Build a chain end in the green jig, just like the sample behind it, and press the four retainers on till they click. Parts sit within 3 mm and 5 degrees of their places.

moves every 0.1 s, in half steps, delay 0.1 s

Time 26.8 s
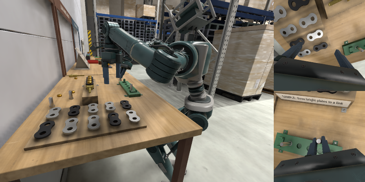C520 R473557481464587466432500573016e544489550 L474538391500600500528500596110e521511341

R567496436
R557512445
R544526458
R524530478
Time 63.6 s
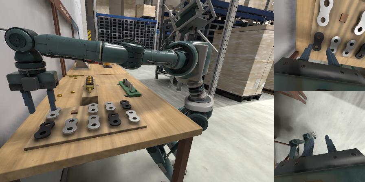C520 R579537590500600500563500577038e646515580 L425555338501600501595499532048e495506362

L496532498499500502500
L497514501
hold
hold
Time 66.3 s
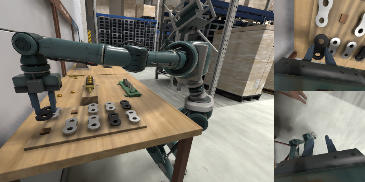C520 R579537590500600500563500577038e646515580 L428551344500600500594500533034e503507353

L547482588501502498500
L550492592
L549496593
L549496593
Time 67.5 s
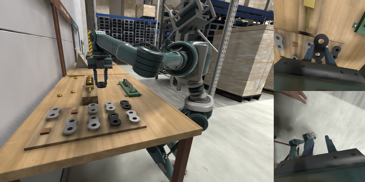C520 R579537590500600500563500577038e646515580 L460545402499600499594501533034e508508349

L549494593501502498500
L548494591
L547494593
L547496593
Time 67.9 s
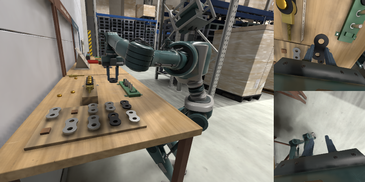C520 R579537590500600500563500577038e646516580 L471544422500600499595500532034e499504357

L548496591
L548496591e454476560
L546496590e456470570
L545504587
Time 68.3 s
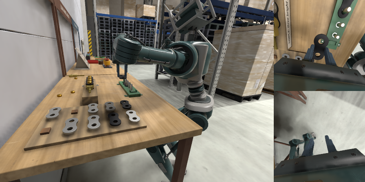C520 R579537590500600500563500577038e646516580 L482544443500600500595500532034e489499371

L545516583500500500500
L532538563
L520554538
L509552518
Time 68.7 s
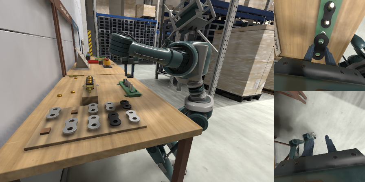C520 R579537590500600500563500577038e646516580 L490548457500600500595500532034e484498383

L502536505
L500518500
hold
hold
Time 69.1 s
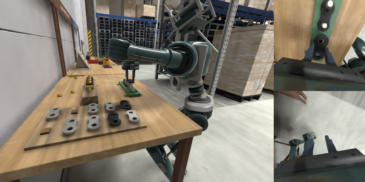C520 R579537590500600500563500577038e646516580 L491556460500600500595500532034e482502385

hold
hold
L502508496
L502516492
L502518492501498498500
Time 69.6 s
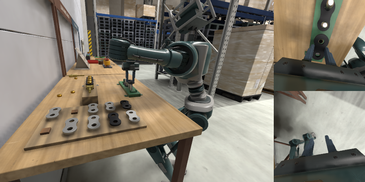C520 R579537590500600500563500577038e646516580 L491558459500600500595500532034e482503384

L502516496
L500520500500500500500
L500526500
L500532500
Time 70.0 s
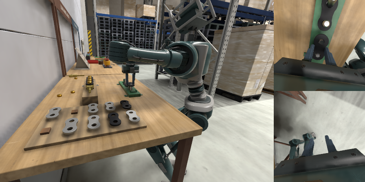C520 R579537590500600500563500577038e646516580 L491562459500600500595499532034e482504384

L500536500e498508504
L500530500
L500522500
hold
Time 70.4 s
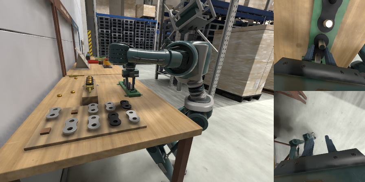C520 R579537590500600500563500577038e646515580 L492569459500600500595500532034e482507384

hold
hold
L500506500500500500514
hold
hold
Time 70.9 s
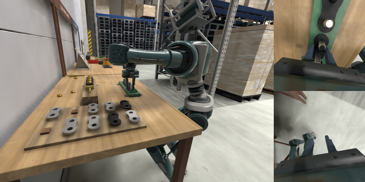C520 R579537590500600500563500577038e646515580 L492570459500600500595500532044e482507385

hold
L500490500
L500470500
L500446500
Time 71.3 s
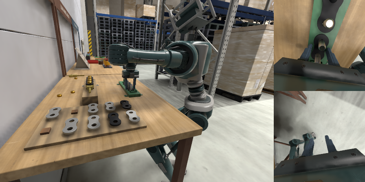C520 R579537590500600500563500577038e646515580 L492569459500600500595500532048e482507384

L499424497
L490428478499500497500
L472452445
L460478420502500496500
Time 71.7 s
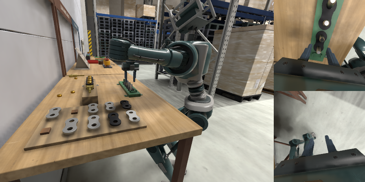C520 R579537590500600500563500577038e646515580 L491555457500600500595500532048e483502382

L457494407
L456502405502500496500
L455506406
L453506406499498497500
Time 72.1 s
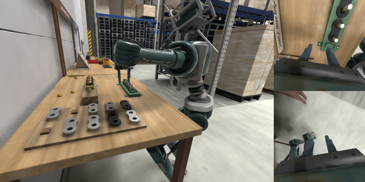C520 R579537590500600500563500577038e646515580 L481553437503600502595497532048e494505363

L453506406500498496500
L455504406
L455504406501500498500
L453506406501500498500
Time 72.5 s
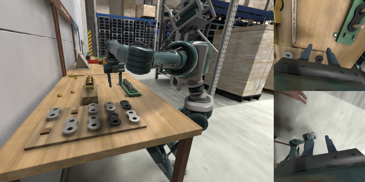C520 R579537590500600500563500577038e646515580 L470554414506600502594494533048e507509349

L453506406501500498500
L455504406501500498500
L455504406501500498500
L457510412499500497500
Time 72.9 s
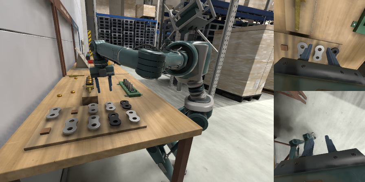C520 R579537590500600500563500577038e646515580 L461555396508600503594491533048e513510346

L463520423499500497500
L474528446
L488532474
L496526494
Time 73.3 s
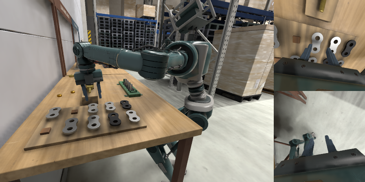C520 R579537590500600500563500577038e646515580 L453559379510599503594489533048e514511345

L498512499
hold
hold
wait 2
L498516499
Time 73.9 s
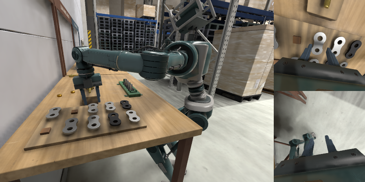C520 R579537590500600500563500577038e646515580 L452562378510599503594490533048e514511345

L497532501502500501500
L497536501
L500528500
L500516500
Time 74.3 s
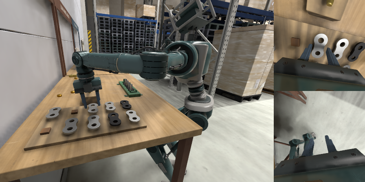C520 R579537590500600500563500577038e646515580 L452568378510599504594490533048e514511345

hold
hold
L500498500500500500460
L500498500500500500460
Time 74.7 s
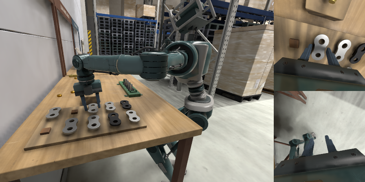C520 R579537590500600500563500577038e646515580 L452570378510599504594490533048e514511345

L500500500500500500460
L500500500500500500463
hold
hold
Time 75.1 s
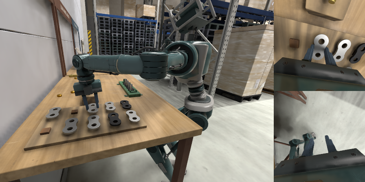C520 R579537590500600500563500577038e646515580 L452569378510599504594490533034e514511345

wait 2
L500480500
L501458503
L501434507
L504416515
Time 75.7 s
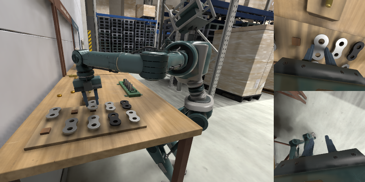C520 R579537590500600500563500577038e646515580 L452563378510599504594490533034e514511345

L507410536
L511418556
L517438576
L520460591501500498500
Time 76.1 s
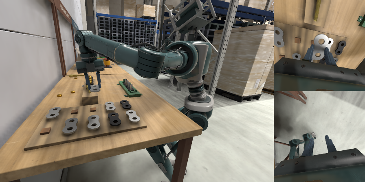C520 R579537590500600500563500577038e646515580 L454545388509600504594490533034e511510347

L523482599
L521496602
L523504603e461488537
L523506603e459484541
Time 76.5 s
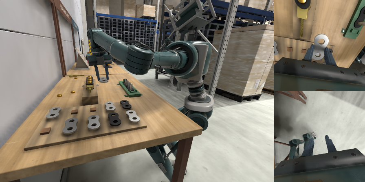C520 R579537590500600500563500577038e646515580 L460542413510599504594489533034e501507355

L521506602500500500500
L523508603
L523508603
L521506602
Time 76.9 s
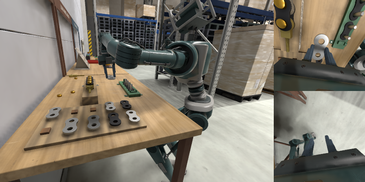C520 R579537590500600500563500577038e646515580 L464544433510599504594489533034e493506364

L521506602
L521506602
L523506603
L523506603500502500500e469492585
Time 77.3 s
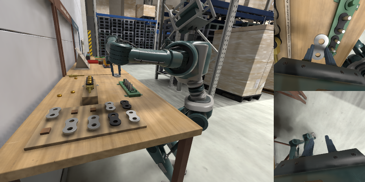C520 R579537590500600500563500577038e646515580 L469546455510599504594489533034e484505380

L522506600e476488586
L521506602
L521506602
L522508600
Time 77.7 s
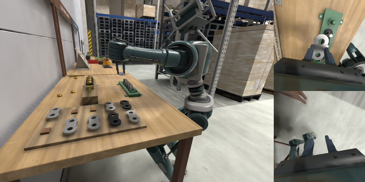C520 R579537590500600500563500577038e646515580 L475547481510599503594489532034e478503406

L519520586
L514532566
L507536536
L503532512
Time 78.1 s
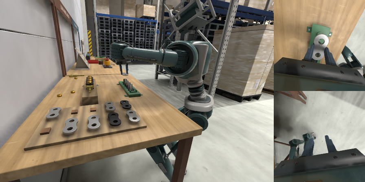C520 R579537590500600500563500577038e646515580 L478554496510599504594489532034e478505419

L499518502
hold
hold
L501498498
hold
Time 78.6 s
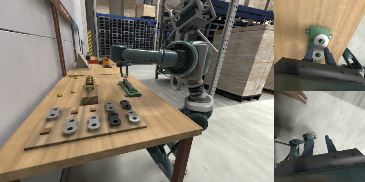C520 R579537590500600500563500577038e646515580 L478556496510599504594489532034e478507419

hold
hold
L503506493501500498500
L506512487503502497500
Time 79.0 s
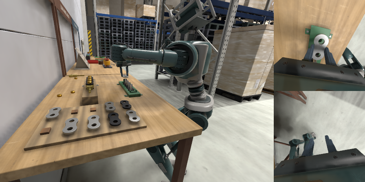C520 R579537590500600500563500577038e646515580 L479557495511599504594489532034e478507419

L504516491
L501516498
L500518500
L500520500
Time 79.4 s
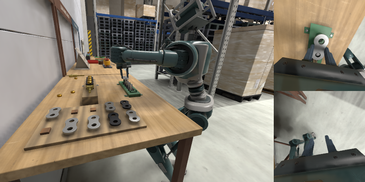C520 R579537590500600500563500577038e646515580 L479560494511599505594487531034e477509417

L500526500
L500532500
L500530500
L500520500
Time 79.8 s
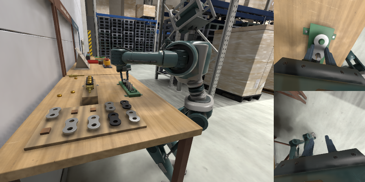C520 R579537590500600500563500577038e646515580 L479567494511599505594487531034e477512417

L500510500
hold
hold
L500502500500500500514
hold
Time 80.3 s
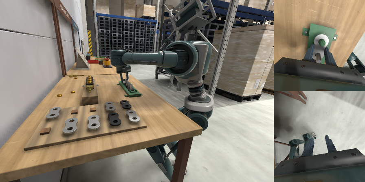C520 R579537590500600500563500577038e646515580 L479568494511599505594488531034e477513417

hold
hold
L500490500
L500470500
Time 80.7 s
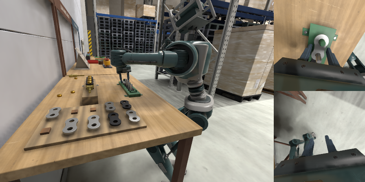C520 R579537590500600500563500577038e646515580 L479568494511599505594488531048e477513417

L501446498
L498424495
L494428471
L485452433
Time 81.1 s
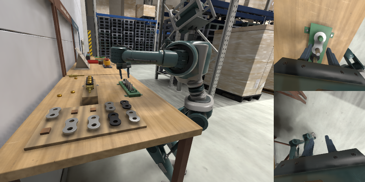C520 R579537590500600500563500577038e646515580 L479555493511599506594488531048e477506414

L479478407e505486414
L477490397
L477494397
L477496397
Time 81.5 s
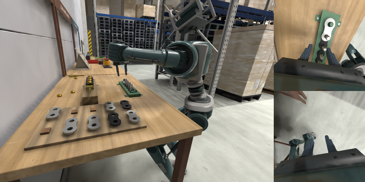C520 R579537590500600500563500577038e646515580 L474550473511599506594488531048e479505394

L477496397
L477494397498498499500
L477494397
L477496397
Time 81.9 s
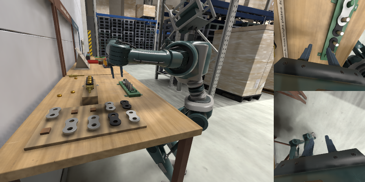C520 R579537590500600500563500577038e646515580 L469549453511599505594488532048e484506379

L477496397
L476494396
L476494396
L477496397
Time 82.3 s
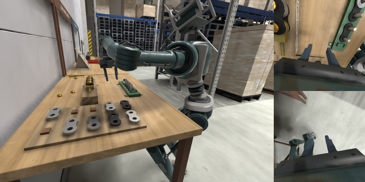C520 R579537590500600500563500577038e646515580 L463548427511599505594488532048e496508360

L477496397499500502500
L476494396
L477494397
L477496397
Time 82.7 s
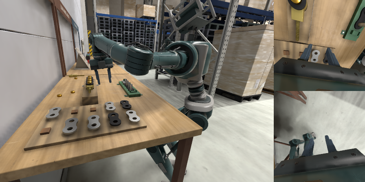C520 R579537590500600500563500577038e646515580 L458547404511599505594488532048e506509350

L475496398
L475494398
L477494397
L477496397499500502500
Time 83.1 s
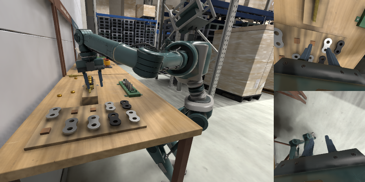C520 R579537590500600500563500577038e646515580 L452545381511599505594488532048e512510346

L476496396
L476498396497500501500
L477512401
L479532407
